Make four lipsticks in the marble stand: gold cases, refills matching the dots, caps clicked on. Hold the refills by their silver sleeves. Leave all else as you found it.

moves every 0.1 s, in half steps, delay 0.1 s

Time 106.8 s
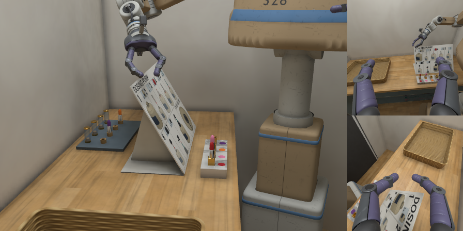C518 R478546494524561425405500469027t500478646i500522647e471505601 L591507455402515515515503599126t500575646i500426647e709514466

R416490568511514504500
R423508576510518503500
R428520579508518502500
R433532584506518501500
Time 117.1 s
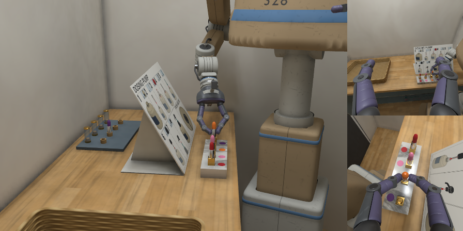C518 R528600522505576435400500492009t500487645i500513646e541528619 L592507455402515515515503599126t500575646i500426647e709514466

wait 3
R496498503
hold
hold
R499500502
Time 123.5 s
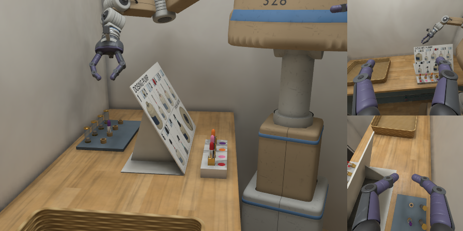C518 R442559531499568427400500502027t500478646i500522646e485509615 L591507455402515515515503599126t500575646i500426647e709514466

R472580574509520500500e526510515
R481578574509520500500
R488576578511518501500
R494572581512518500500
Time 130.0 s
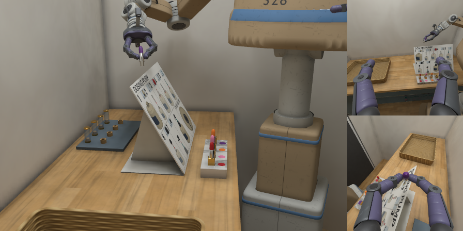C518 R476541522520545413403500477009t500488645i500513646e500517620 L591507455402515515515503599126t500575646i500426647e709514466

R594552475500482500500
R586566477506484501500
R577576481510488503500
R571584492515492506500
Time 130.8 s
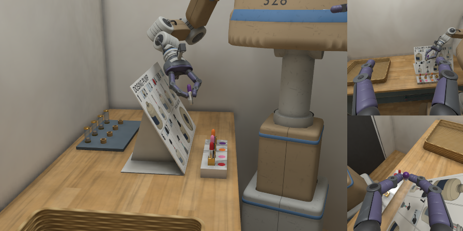C518 R511571516532557424408500462009t500488645i500513646e514530616 L591507455402515515515503599126t500575646i500426647e709514466

R560574557526508510500
R554568563525508509500
R550564562523508508500
R538556551518508505500
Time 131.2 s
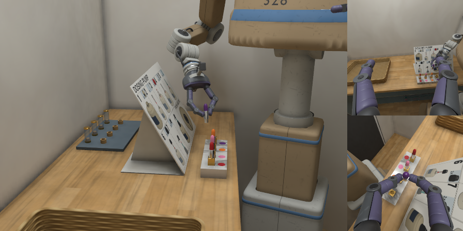C518 R523588527524571434406500466009t500488645i500513646e532529619 L592507455402515515515503599126t500575646i500426647e709514466

R529548539513506505500
R515534522508504502500
R507524513
R500512504
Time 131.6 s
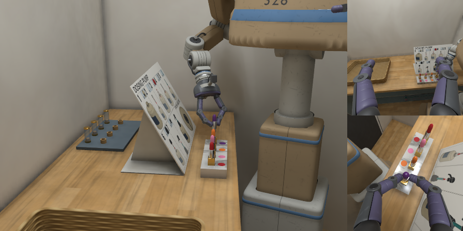C518 R530599536518578441404500471009t500488645i500513646e546526619 L592507455402515515515503599126t500575646i500426647e709514466

R499504502502500501500
hold
hold
hold
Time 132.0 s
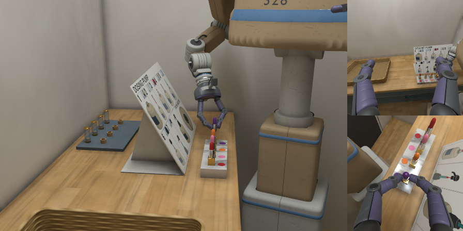C518 R530601536518579441404500471009t500488645i500513646e547526619 L592507455402515515515503599126t500575646i500426647e709514466

hold
R495498502
hold
hold
hold
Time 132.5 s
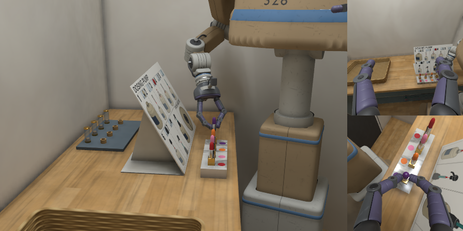C518 R529600536518579441404500471009t500488645i500513646e546526619 L592507455402515515515503599126t500575646i500426647e709514466

R497500501
R497504501
R497508501
R500510500
R500510500
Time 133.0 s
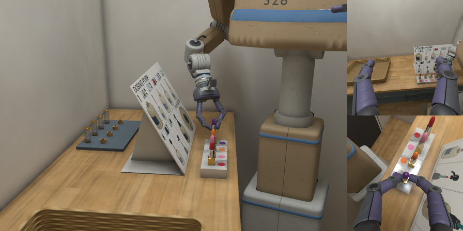C518 R529602536518579441404500471009t500488645i500513646e546527618 L592507455402515515515503599126t500575646i500426647e709514466

R499510502
R499510502e507508492
R499512502
hold
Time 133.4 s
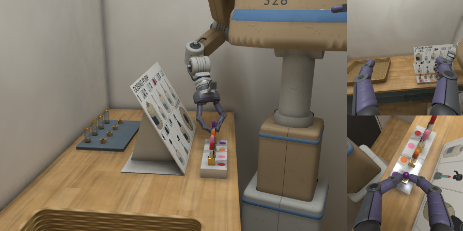C518 R529604536518579441404500471009t500488645i500513646e547528617 L592507455402515515515503599126t500575646i500426647e709514466

hold
hold
R496510503t500526485i500462476
R496516503t500527485i500461475
R499518502
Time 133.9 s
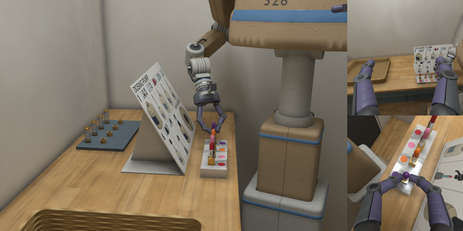C518 R529605536518579441404500471009t500488645i500513646e547529617 L592507455402515515515503599126t500575646i500426647e709514466

R499518502
Ri500461475
R496514503
hold
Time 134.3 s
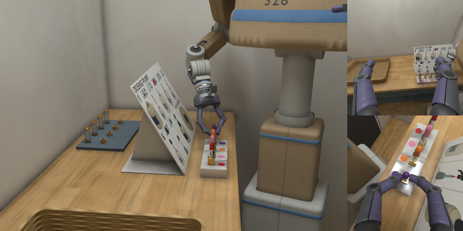C518 R529606536518578441404500471008t500488645i500513645e547529616 L592507455402515515515503599126t500575646i500426647e709514466

hold
R496506503t500514493i500478490
R496502503t500501500i500499500
R497502501t500498500i500502500
Rt500497500i500504500
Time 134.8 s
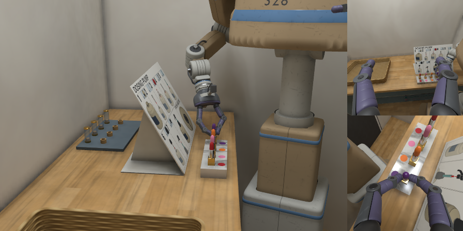C518 R529606536518579441404500471010t500487645i500513646e547529616 L592507455402515515515503599126t500575646i500426647e708514465

Rt500494500i500506500
R499496502t500493500i500507500
R499484502t500494501i500505501
R499468502
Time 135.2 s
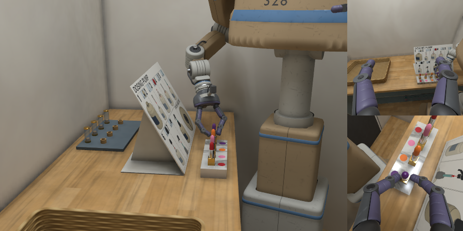C518 R529607536518579441404500471021t500481645i500519646e547529616 L592507455402515515515503599126t500575646i500426647e709514465

R496450495497498498500
R491436483494496499500
R478428462487492495500
R463428443479490493500
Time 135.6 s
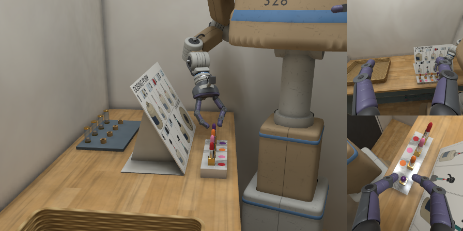C518 R528597534519578440405500470027t500478646i500522647e544527619 L592507455402515515515503599126t500575646i500426647e709514466

R451428431475488491500
R446428433474488490500
R441422446475492488500
R437416460476496489500
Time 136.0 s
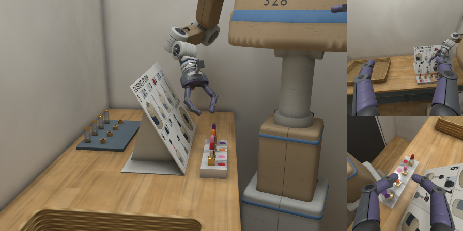C518 R519582521528566431407500462027t500478646i500522647e523531617 L591507455402515515515503599126t500575646i500426647e709514466

R436414480477502492500e447486496
R432414494481506494500e465480506
R426414509485510494500
R423422519489514496500
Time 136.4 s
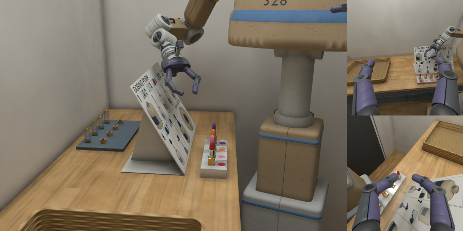C518 R505563515532553422407500462027t500478646i500522647e509528616 L591507455402515515515503599126t500575646i500426647e709514466

R414430527492516498500
R408442529496518500500
R401456529502520501500
R394468530503520502500
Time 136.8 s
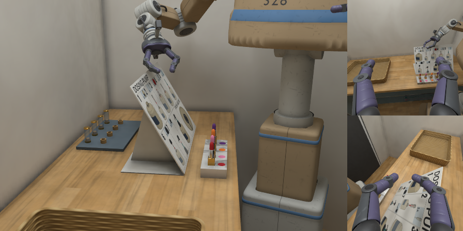C518 R488549519525548416404500472027t500478646i500522647e504521619 L591507455402515515515503599126t500575646i500426647e709514466

R394484530508520502500
R394498530510520503500
R397512529512520502500
R398526530512522502500
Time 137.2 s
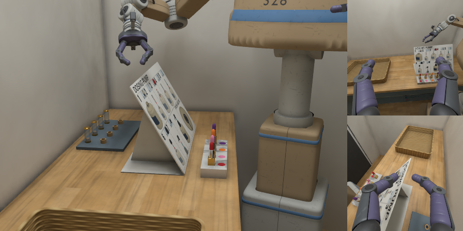C518 R465545525513553416401501485027t500478646i500522647e496515619 L591507455402515515515503599126t500575646i500426647e709514466

R406544532514522503500
R413556536515522502500
R423568539513522501500
R432578540513522501500
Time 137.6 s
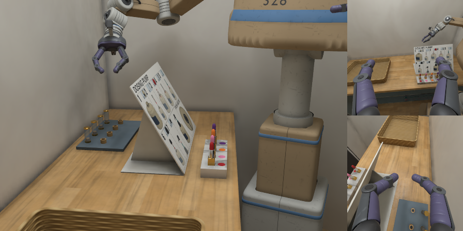C518 R444554531501560420400501500027t500478646i500522647e489511617 L591507455402515515515503599126t500575646i500426647e709514466

R442588543513522501500
R448590544512524502500
R454594545511526501500
R458594546510526499500
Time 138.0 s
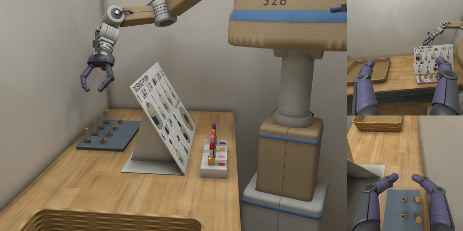C518 R430571540489566426401501515027t500478646i500522647e486513613 L591507455402515515515503599126t500575646i500426647e709514466

R465592542510524499500
R470588538509522500500
R479580529506516501500
R489566519504510500500
